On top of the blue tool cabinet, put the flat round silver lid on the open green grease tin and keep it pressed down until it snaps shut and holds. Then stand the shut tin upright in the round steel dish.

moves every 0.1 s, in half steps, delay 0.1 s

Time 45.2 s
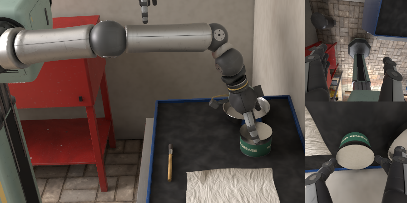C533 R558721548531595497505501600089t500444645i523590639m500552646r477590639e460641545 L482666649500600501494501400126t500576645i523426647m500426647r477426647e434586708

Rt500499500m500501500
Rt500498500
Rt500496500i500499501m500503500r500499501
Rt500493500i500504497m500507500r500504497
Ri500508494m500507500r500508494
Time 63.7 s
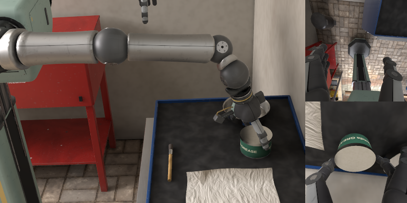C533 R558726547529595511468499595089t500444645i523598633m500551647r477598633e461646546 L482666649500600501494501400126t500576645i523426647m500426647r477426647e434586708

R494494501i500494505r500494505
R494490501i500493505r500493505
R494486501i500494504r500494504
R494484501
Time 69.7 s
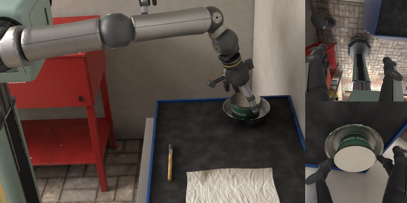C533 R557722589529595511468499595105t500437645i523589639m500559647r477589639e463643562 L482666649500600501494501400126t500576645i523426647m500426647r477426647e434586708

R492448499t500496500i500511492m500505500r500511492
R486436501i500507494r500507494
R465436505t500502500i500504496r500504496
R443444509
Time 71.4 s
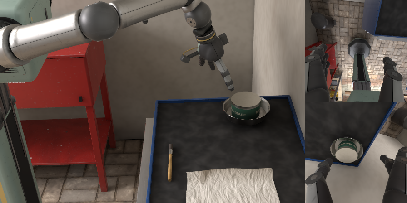C533 R538701593529595511468499595115t500433645i523598633m500566647r477598633e456627543 L482666649500600501494501400126t500576645i523426647m500426647r477426647e434586708

Ri500506494r500504496
R496498500
Ri500504496
Ri500504496
Rr500504496
Ri500504496
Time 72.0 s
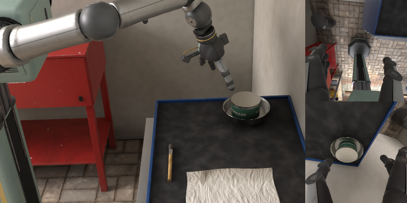C533 R539701593529595511468499595115t500433645i523598633m500566647r477597634e456627543 L482666649500600501494501400126t500576645i523426647m500426647r477426647e434586708

hold
hold
Rr500504496
Ri500504496
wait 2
Rr500504497
Ri500506494
hold
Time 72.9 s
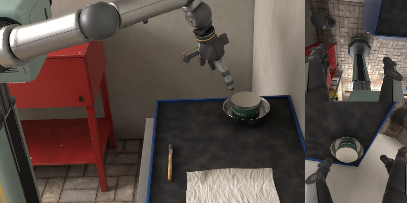C533 R539701593529595511468499595115t500433645i523598633m500566647r477597634e456627543 L482666649500600501494501400126t500576645i523426647m500426647r477426647e434586708

Ri500504496r500504496
Ri500504496
Rr500504497
Ri500504496r500503498
Rr500504497
Rr500501499
hold
Ri500504496
hold
hold
hold
Ri500506494
hold
Ri500504496
Ri500504496
hold
Ri500504496
hold
hold
hold
Ri500504496
hold
hold
hold
Ri500506494
hold
Ri500504496
Ri500504496
hold
Ri500504496
hold
hold
hold
Ri500504496
hold
hold
Ri500506494
hold
Ri500504496
Ri500504496
hold
Ri500504496
hold
hold
hold
Ri500504496
hold
hold
hold
Ri500504496
hold
hold
hold
Ri500504496
hold
hold
hold
hold
Ri500504496
hold
hold
hold
Ri500504497
hold
hold
Ri500504496
hold
Ri500504497
Ri500502498
Ri500504496
Ri500502498
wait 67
done
